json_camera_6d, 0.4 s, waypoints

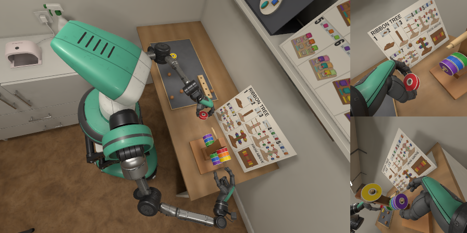R 238 285 853, -31 -89 33, 89 -15 42, 61, tips 15 9 124, 23 85 125, 6 85 125, -10 40 66, -22 39 59. L 162 -12 953, -9 63 77, -98 10 -20, 47, tips 15 -16 124, 24 -77 125, 6 -78 125, -10 -42 56, -22 -42 51. Base. Camera 1783, 13 -42 -90
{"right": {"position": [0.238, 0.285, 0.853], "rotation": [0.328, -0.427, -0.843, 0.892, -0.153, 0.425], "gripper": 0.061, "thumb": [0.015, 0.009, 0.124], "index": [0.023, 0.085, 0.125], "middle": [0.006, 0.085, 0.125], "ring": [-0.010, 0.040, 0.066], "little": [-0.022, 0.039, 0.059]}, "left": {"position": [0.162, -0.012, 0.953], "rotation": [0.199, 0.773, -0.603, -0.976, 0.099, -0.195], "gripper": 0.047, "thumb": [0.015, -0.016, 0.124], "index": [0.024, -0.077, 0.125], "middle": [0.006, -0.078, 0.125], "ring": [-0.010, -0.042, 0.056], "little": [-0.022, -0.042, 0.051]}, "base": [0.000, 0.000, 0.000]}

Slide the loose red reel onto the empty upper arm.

{"right": {"position": [0.238, 0.286, 0.853], "rotation": [0.320, -0.425, -0.847, 0.893, -0.163, 0.419], "gripper": 0.061, "thumb": [0.015, 0.009, 0.124], "index": [0.024, 0.084, 0.125], "middle": [0.006, 0.084, 0.125], "ring": [-0.010, 0.040, 0.066], "little": [-0.021, 0.039, 0.059]}, "left": {"position": [0.164, -0.009, 0.936], "rotation": [0.272, 0.543, -0.794, -0.962, 0.136, -0.237], "gripper": 0.032, "thumb": [0.016, -0.029, 0.122], "index": [0.024, -0.071, 0.124], "middle": [0.006, -0.071, 0.123], "ring": [-0.010, -0.044, 0.055], "little": [-0.022, -0.042, 0.051]}, "base": [0.000, 0.000, 0.000]}
